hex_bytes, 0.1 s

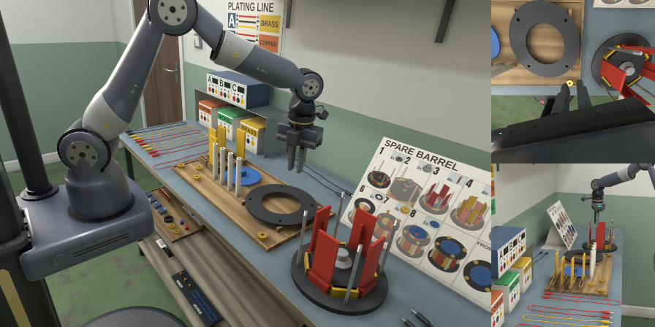R 150 381 751, 0 100 -1, 82 0 -57, 16. Base. Camera 605, 2 45 89, 100 -4 0

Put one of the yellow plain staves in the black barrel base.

8B26C2816800800723DAD800800800
